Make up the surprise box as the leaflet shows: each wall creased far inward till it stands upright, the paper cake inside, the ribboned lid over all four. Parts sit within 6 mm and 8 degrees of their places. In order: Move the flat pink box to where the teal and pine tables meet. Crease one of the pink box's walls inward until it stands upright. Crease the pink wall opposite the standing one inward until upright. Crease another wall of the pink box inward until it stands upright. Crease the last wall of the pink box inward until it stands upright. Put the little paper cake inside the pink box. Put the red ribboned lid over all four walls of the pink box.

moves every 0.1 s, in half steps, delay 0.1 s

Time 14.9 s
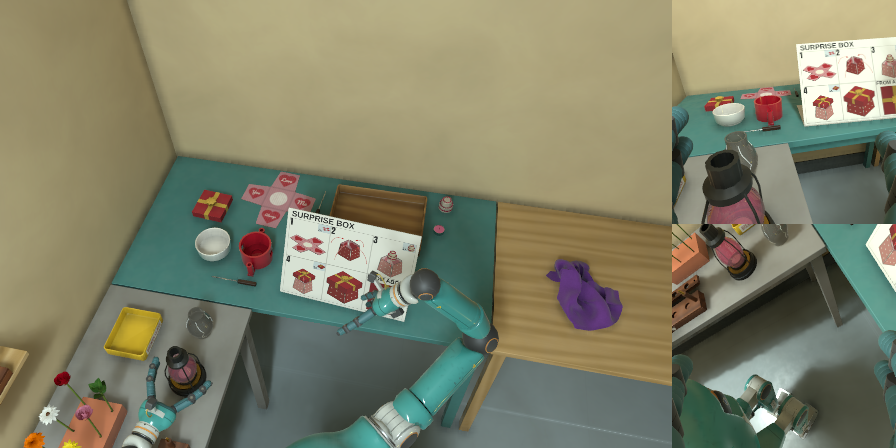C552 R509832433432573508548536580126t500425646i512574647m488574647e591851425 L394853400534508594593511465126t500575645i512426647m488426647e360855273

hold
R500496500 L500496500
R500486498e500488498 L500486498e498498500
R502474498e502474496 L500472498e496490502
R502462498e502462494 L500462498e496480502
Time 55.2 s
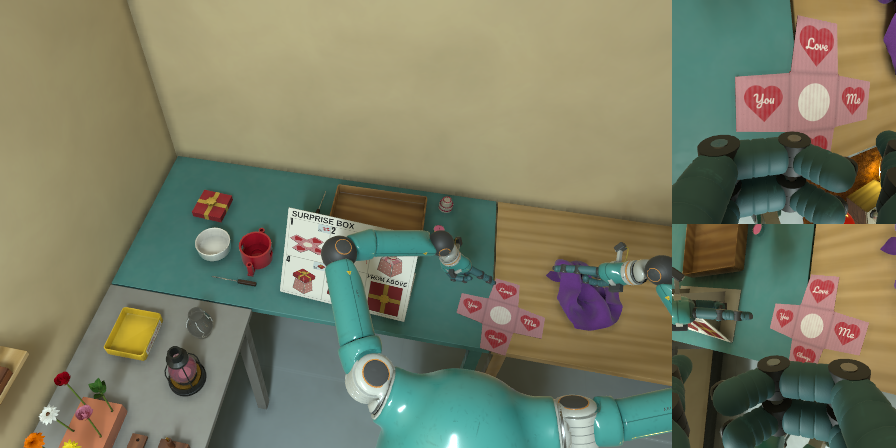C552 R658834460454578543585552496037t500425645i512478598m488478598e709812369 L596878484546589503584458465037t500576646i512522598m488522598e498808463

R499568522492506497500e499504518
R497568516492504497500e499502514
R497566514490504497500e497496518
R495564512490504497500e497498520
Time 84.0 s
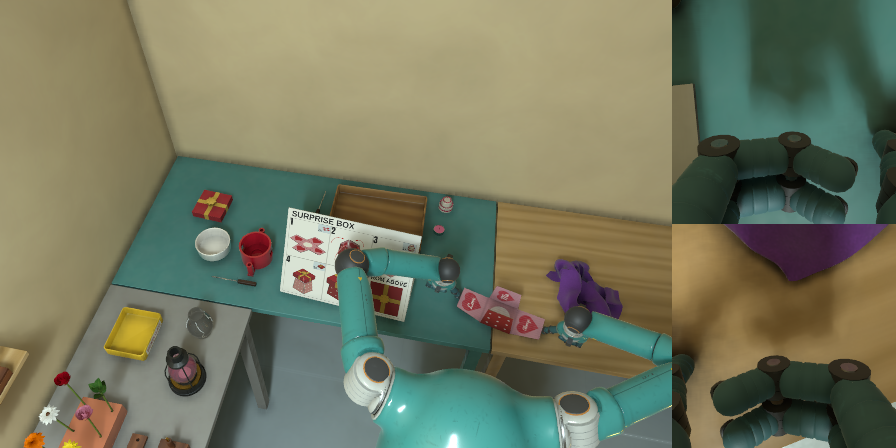C552 R674908452524594522587489452035t500426646i512478598m488478598e707824388 L579906497501594534590514459033t500572647i512522598m488522598e508826467

L538440474509494519500
L544440471511492523500
L550446467510492525500
L552458465510492525500
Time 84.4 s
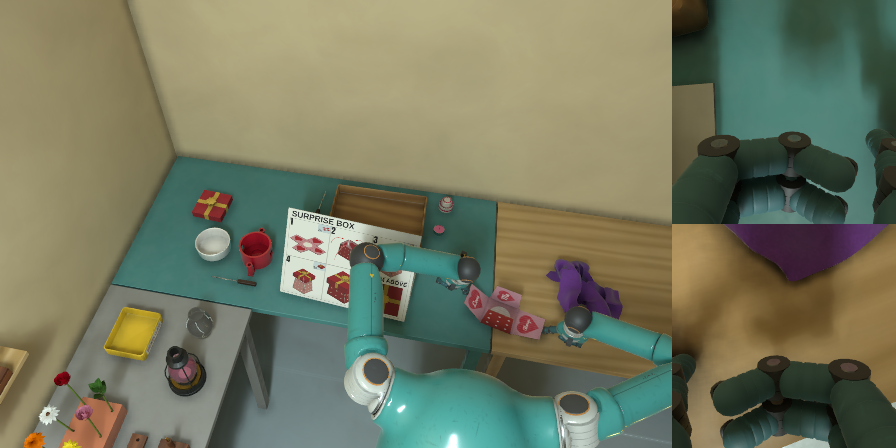C552 R674908452524594522587489452035t500427646i512478598m488478598e707823388 L585893493486590541589529465031t500570648i512522598m488522598e523819467

L552472467509494519500
L550486471505496510500
L546500475502498502500
L541512481496502496500
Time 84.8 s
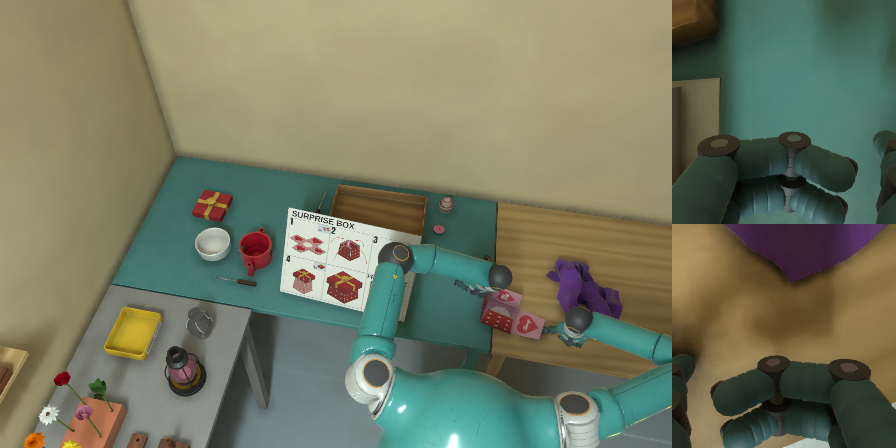C552 R674908452524594523587489452035t500427646i512478598m488478598e707823388 L595888487475586544586540470035t500574646i512522598m488522598e537817464

L537524486493506487500
L529532492489508479500
L522538495488510475500
L518544499488510473500
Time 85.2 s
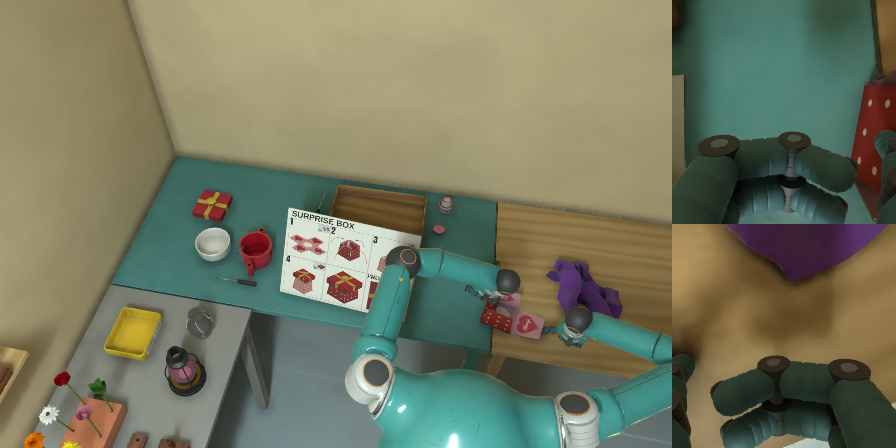C552 R674908452524594523587489452035t500426646i512478598m488478598e707824388 L603894483486591540589529465036t500574646i512522598m488522598e537822465

L514548501488510473500
L510550501488510475500
L508548503489508477500
L506542502489508479500
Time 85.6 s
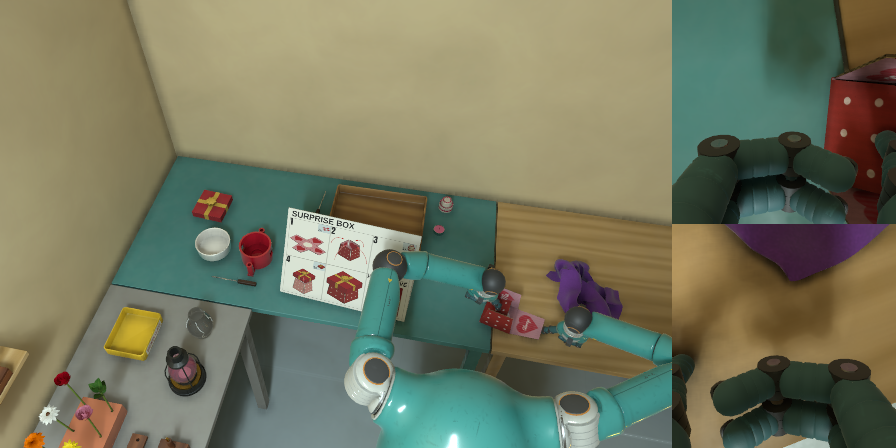C552 R674908452524594522587489452036t500426646i512478598m488478598e707824388 L607904483506595531590508457036t500575646i512522598m488522598e529830467

L504534502493506485500
L504526500495504490500
L504514500
Le500496500
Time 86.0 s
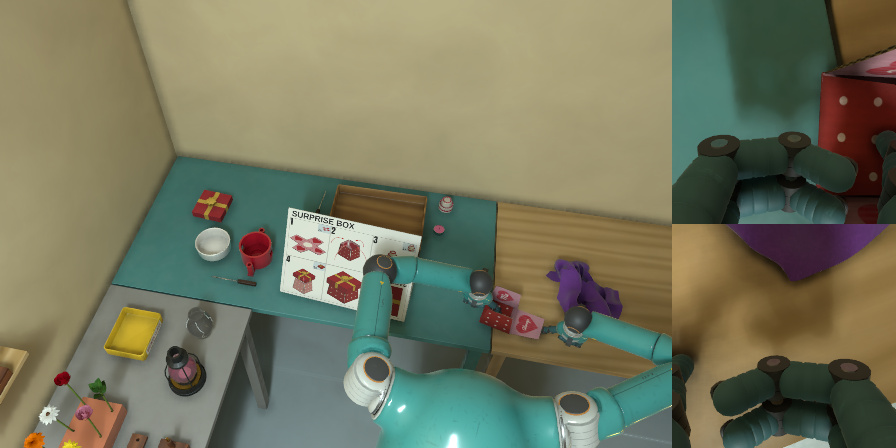C552 R674908452524594522587489452036t500426646i512478598m488478598e707824388 L608910483517595526588497453037t500575645i512522598m488522598e525835467

L500504500
hold
hold
hold
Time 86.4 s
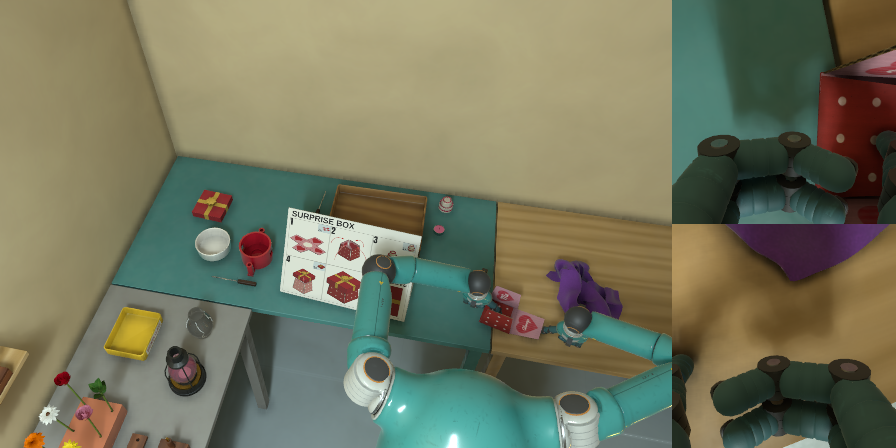C552 R674908452524594522587489452036t500426646i512478598m488478598e707824388 L608911483518595525588496453037t500575645i512522598m488522598e525834467

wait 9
L500500500
L498492502
L492480503
R500500500 L483468509
L473464514
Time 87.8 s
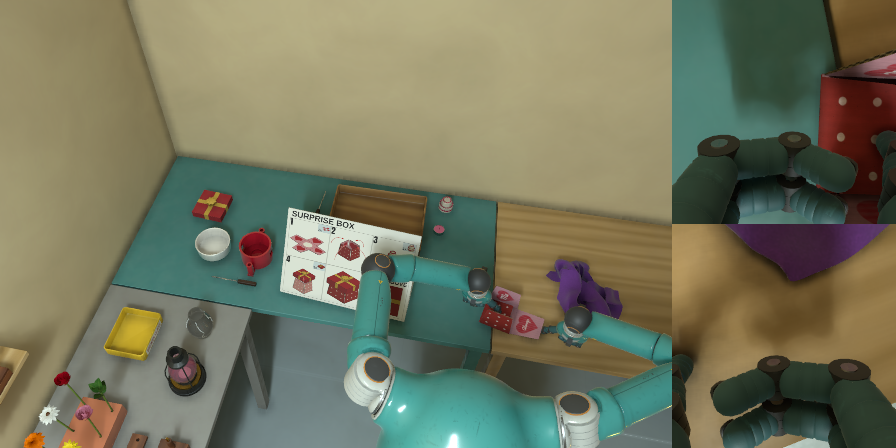C552 R674908452524594522587489452036t500425646i512478598m488478598e707824388 L606907484517595526588496453037t500575645i512522598m488522598e523832467

L465468518
L458478521
L456488523
L454502523
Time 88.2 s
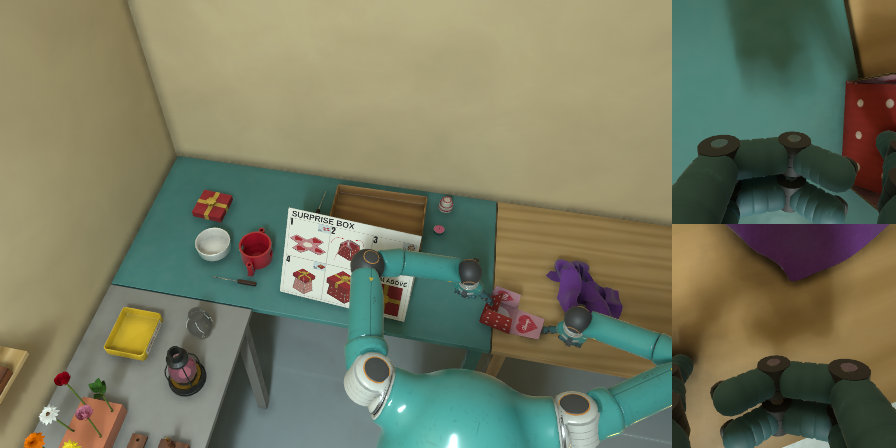C552 R674908452524594522587489452036t500425646i512478598m488478598e707824388 L598902488517595526588497453037t500575645i512522598m488522598e515828468

L465522518500500498500
L477540513498502498500
L496548504
L508544499
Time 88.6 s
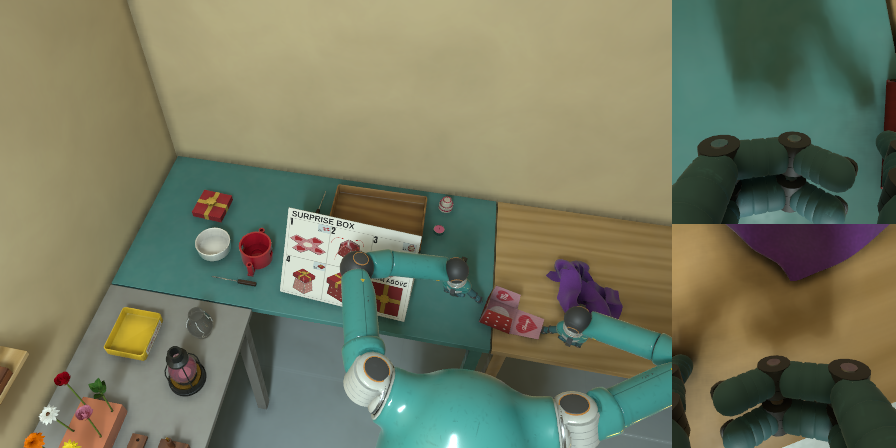C552 R674908452524594522587489452036t500425646i512478598m488478598e707824388 L593909491519595525588495452037t500575645i512522598m488522598e510832467

L517528491
L515512491
L508502497
hold
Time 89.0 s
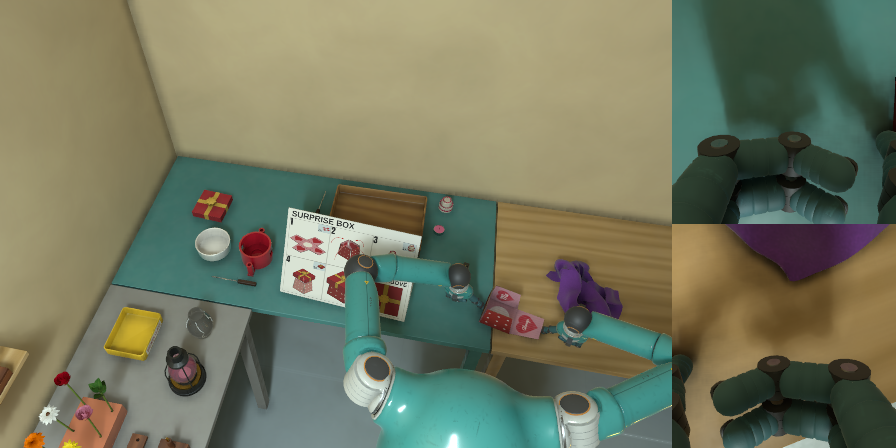C552 R674908452524594522587489452036t500425646i512478598m488478598e707824388 L596912490519595525588495452036t500575646i512522598m488522598e513835467

hold
hold
hold
L502500500
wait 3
R496488502498500498500
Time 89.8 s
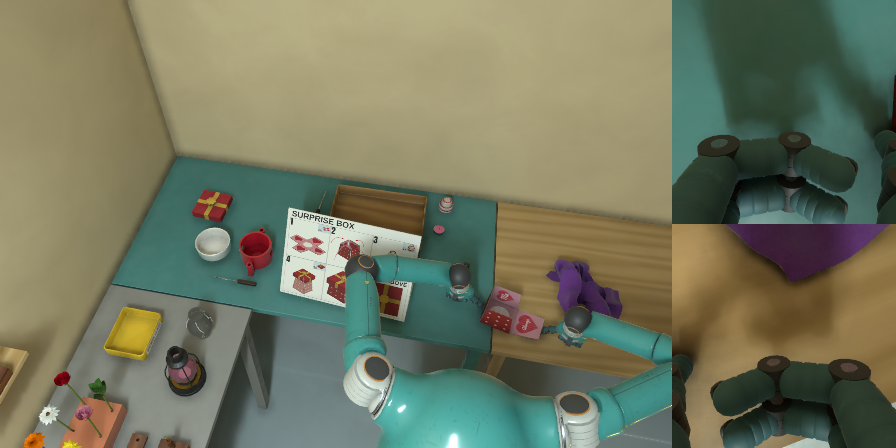C552 R674908452524594522587489452036t500425646i512478598m488478598e707824388 L596912490519595525588495452036t500574646i512522598m488522598e513835467

R490472503498502496500
R482456507497502492500e488486525
R475448510493504485500e481484543
R463442514489506479500e470488566
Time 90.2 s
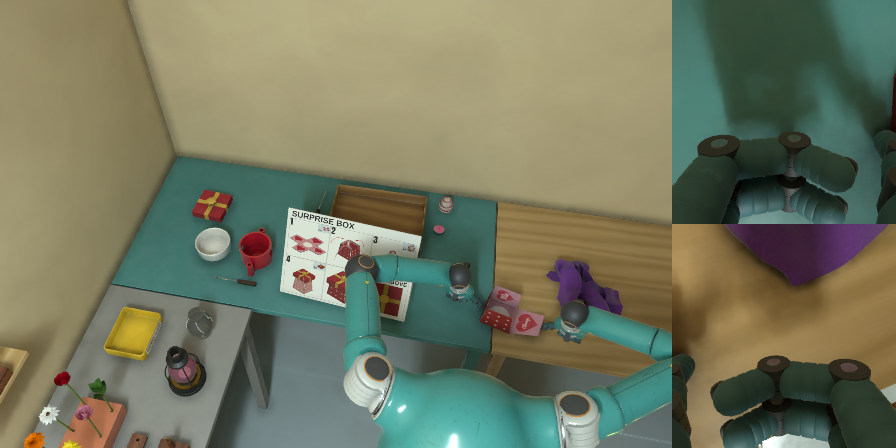C552 R671900453530593519585482451035t500427646i512478598m488478598e704821393 L596912490519595525588495452035t500574646i512522598m488522598e513835467

R455440519487508477500e456492583
R451448519486508475500e448494589 Le502496502
R449456521487508477500
R448472523491506481500
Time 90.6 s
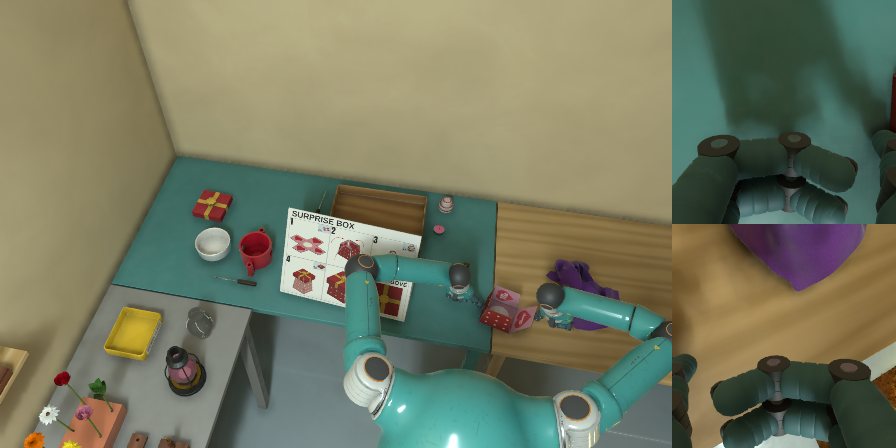C552 R663889456545589510579466449034t500427647i512478598m488478598e698820406 L596912490519595525588495452034t500573646i512522598m488522598e513835468

R448486523495504488500
R452500523498502498500
R456512523502498506500 L500500500
R467524520507494515500
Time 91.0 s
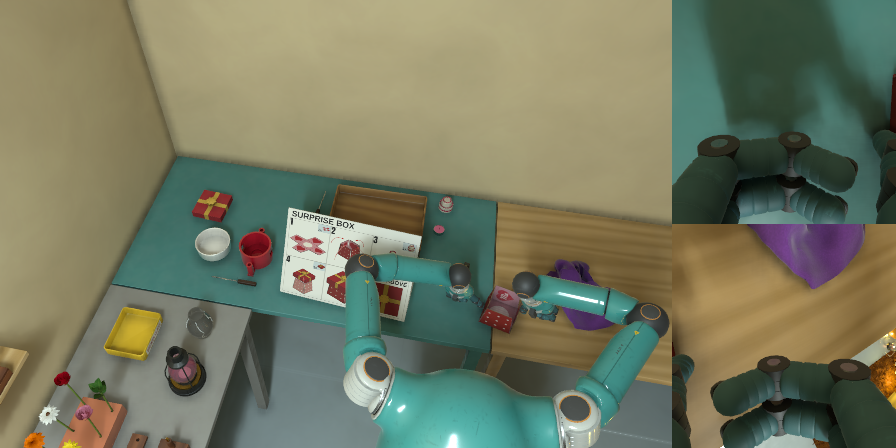C552 R651888462549587507576461448036t500426646i512478598m488478598e686821420 L596912490519595525588495452035t500573646i512522598m488522598e513834468

R475532516511492521500
R483540515512492525500
R487546513514490527500
R491548511514490527500
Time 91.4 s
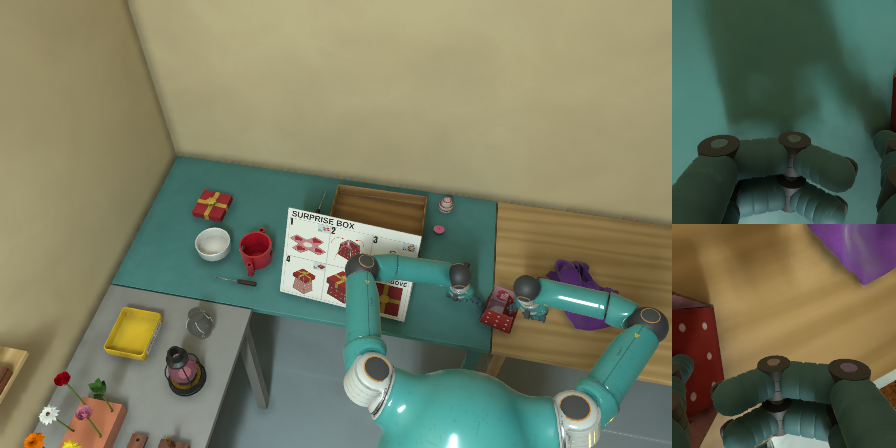C552 R646896465533593517584479450036t500426646i512478598m488478598e690826417 L596912490519595525588495452035t500574646i512522598m488522598e513834468

R493548510512492525500
R495544508511492523500
R498540506511492521500
R498534504509494515500e515510479
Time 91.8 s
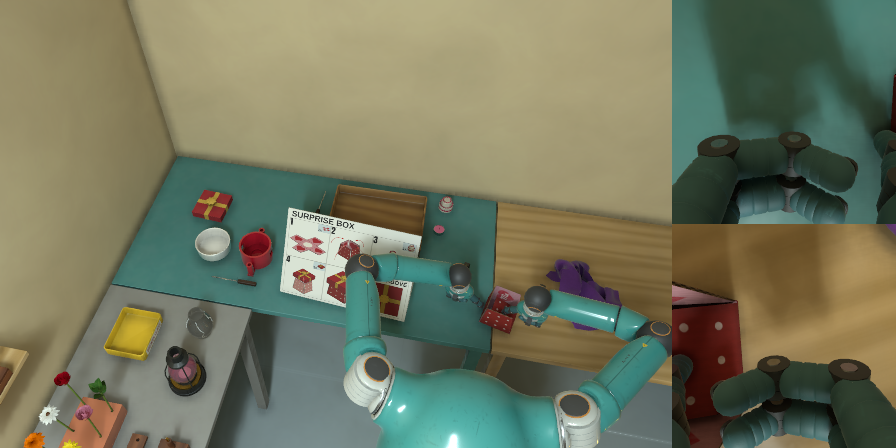C552 R645906467515595527589498455037t500425646i512478598m488478598e695831410 L596912490519595525588495452035t500574646i512522598m488522598e513834468

R498526504505496510500
R498514502
R500506500
hold
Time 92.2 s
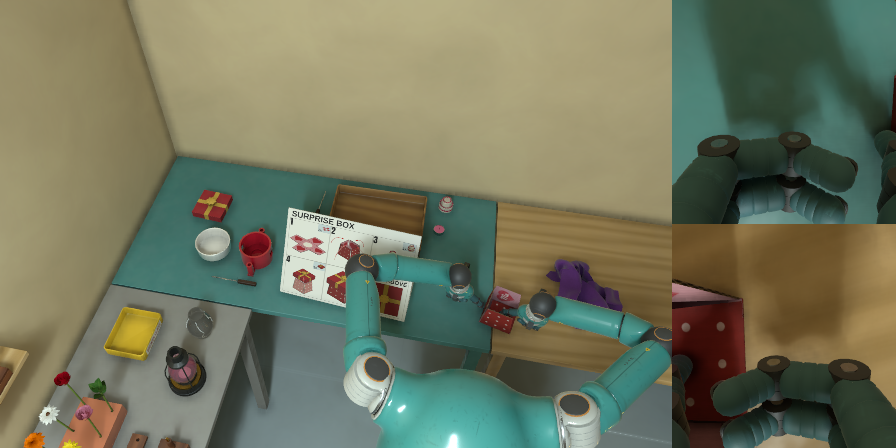C552 R644909468510595529590504457037t500425645i512478598m488478598e696832408 L596912490519595525588495452036t500574646i512522598m488522598e513834468

hold
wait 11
R500498500
R502490498
R508480497
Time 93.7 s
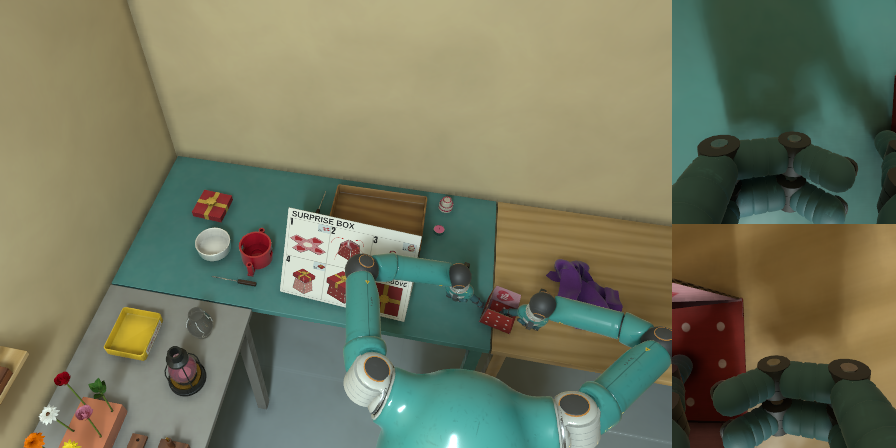C552 R645908468510595529590504457037t500425645i512478598m488478598e697831408 L596912490519595525588495452036t500575646i512522598m488522598e513834468

R519470491
R527464488
R535468482
R542478479
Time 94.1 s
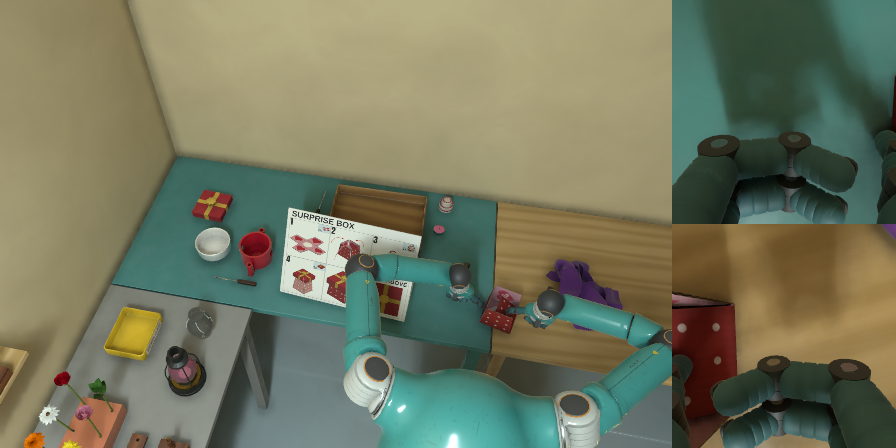C552 R650902465510595529590504457037t500425645i512478598m488478598e700827402 L596912490519595525588495452036t500575646i512522598m488522598e513834468

R546490477
R544496479500500502500 L498498502500500498500
R533488488501496508500 L490482505494500494500
R522472497503492516500 L481460509489498487500
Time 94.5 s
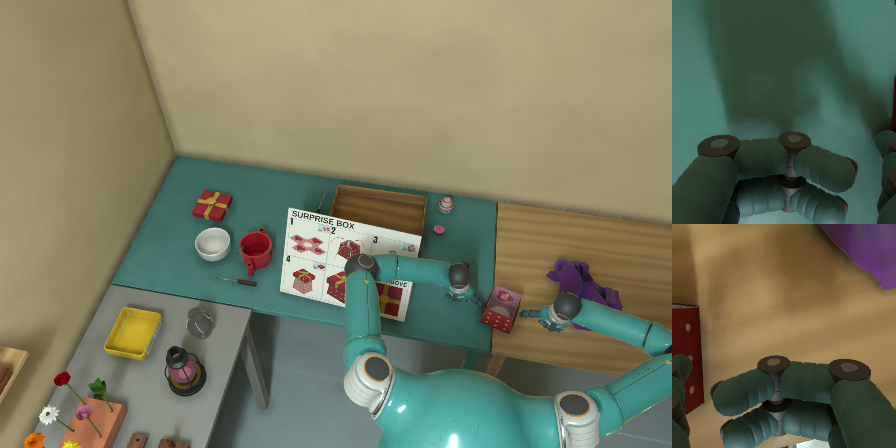C552 R659899461508595530590506458037t500425645i512478598m488478598e705823393 L595911490520595523588493452036t500575646i512522598m488522598e511834468

R516456501503490522500 L477438513487498483500
R514446503503490522500 L477424509485500483500
R510440505503490522500 L488416503485500485500
R503440508503488522500 L498414496485500485500
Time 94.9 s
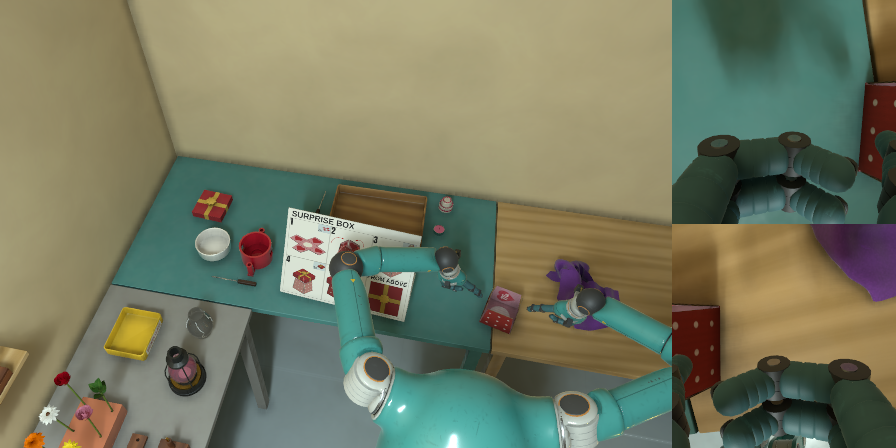C552 R661889461490594531591521465037t500425645i512478598m488478598e708817382 L592896492532594514586478455036t500575646i512522598m488522598e500828466

R495444512503490522500 L509420487487500485500
R487452515503490520500 L515430479487500485500
R483462517503490522500 L518444475485498485500
R487474513503490520500e498496502 L515460479487498485500
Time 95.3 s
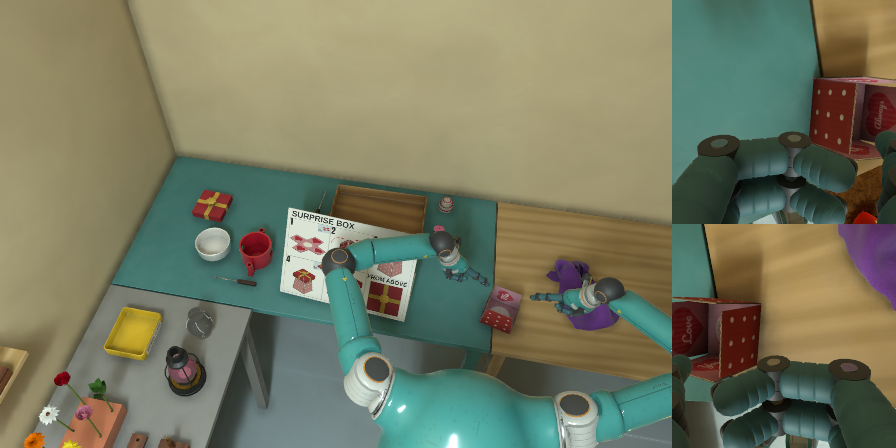C552 R658878464473591532589536472037t500425645i512478598m488478598e708815380 L594880487542591504583464459036t500575646i512522598m488522598e497824466

R493486508501494512500e500496498 L509480489491500489500
Re500496498 L502494496
hold
hold
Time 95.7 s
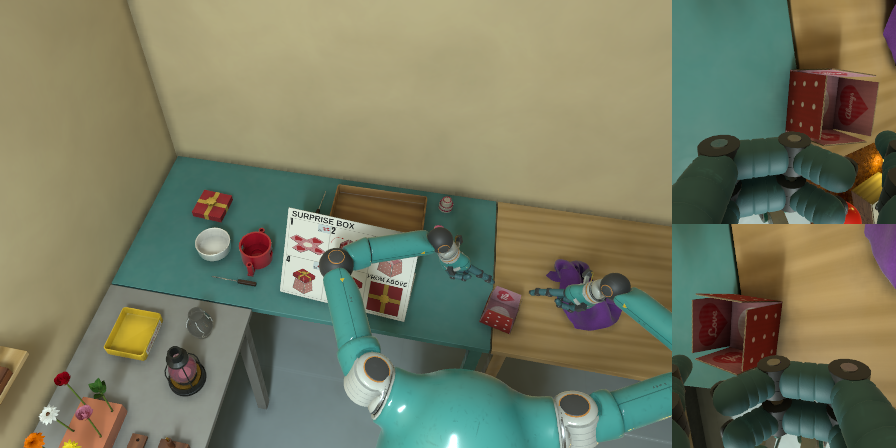C552 R657876465467589531588541475037t500425645i512478598m488478598e708814379 L596878486546589501582458460036t500575646i512522598m488522598e496824465

hold
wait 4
R504500498498514500500t500508500i500538543m500538543 L498484498504500502500t500486501i500463542m500463542
R510500497494530498500t500512500i500559549m500559549 L498464494508502505500t500489500i500419550m500419550
R516498495492538497500 L499440490508504505500t500501499i500411539m500411539e500458496
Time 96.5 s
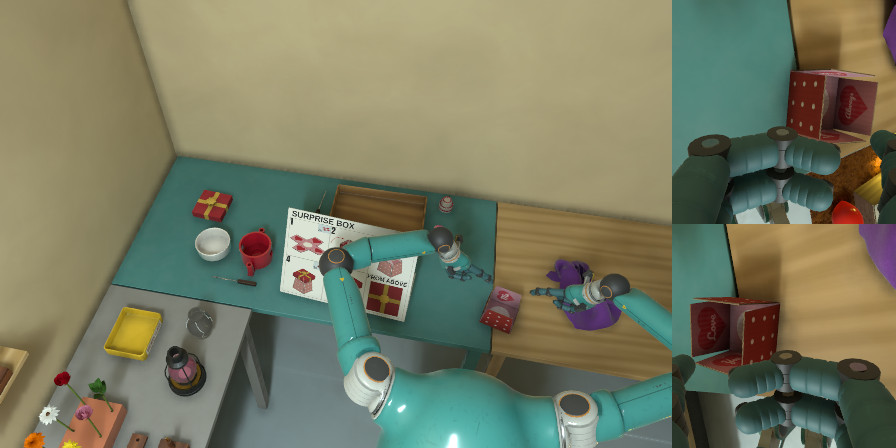C552 R658876465471590533585540465054t500432646i512503634m488503634e708814379 L595874485545589503582460459053t500565647i512495636m488494636e496822465

R520498493492538497500t500507499 L499428486508504503500t500510499i500441513m500441513
R524498494494538498500t500505500 L497418486508502503500i500472498m500472498
R527500492492538497500t500507499 L495414486508502503500i500486497m500486497
R527500492492538499500t500510500 L493410487508504505500
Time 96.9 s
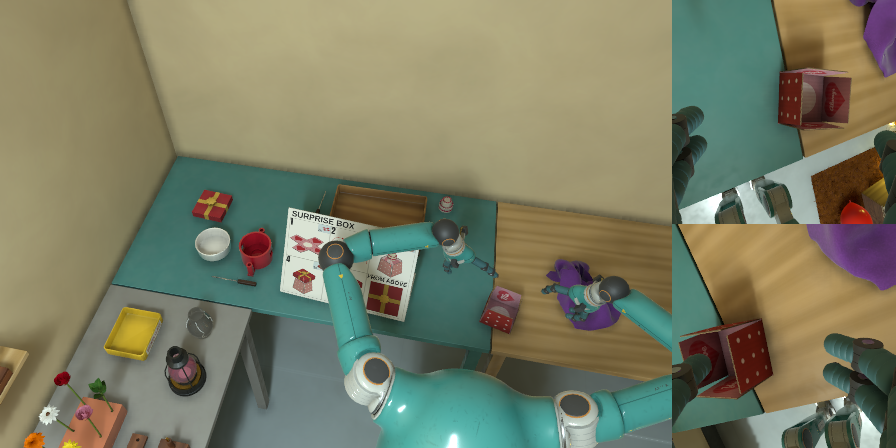C552 R664876463482592535572536441079t500441646i512537647m488537647e708812377 L595857483543590508582465455126t500575646i512431648m488431648e496812464

R526498494492538499500t500514500 L489412487508504505500
R526498494492538499500t500516500 L480414493508502503500
R526498494492536499500t500505500i500498500m500498500 L470420498508502503500
R526498494492536499500t500512499i500491499m500491499 L455426507508504505500e475462480
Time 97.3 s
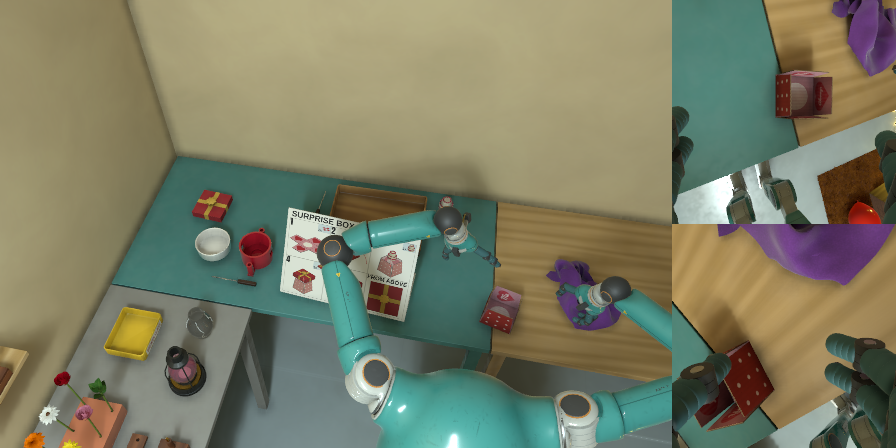C552 R670876462492594533552532421064t500456646i512537647m488537647e708812376 L590839481541590512582470451126t500575646i512426647m488426647e494803461

R526498494492536501500t500505500i500501500m500501500 L445438514506504504500e463470478
R526500494494538502500 L432452524508502503500
R526500494494538502500 L426468529508502505500
R527498492492536503500 L422480531508504505500
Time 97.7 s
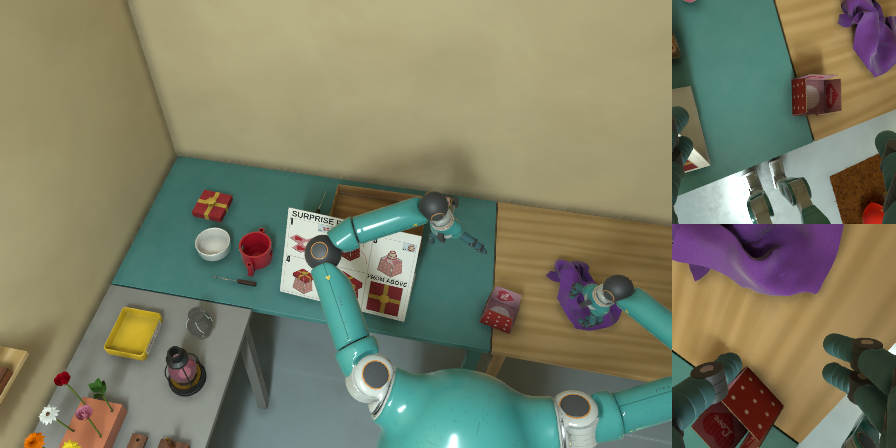C552 R676875460499595530528529408059t500461646i512537647m488537647e708812376 L577828486539591516581475447126t500575646i512426647m488426647e485799456

R526498494492536503500 L420488535508504505500
R526500494494538504500 L420492535508502505500
R526500494494538504500 L417494537508502503500
R528500494494538506500 L417498537508502505500
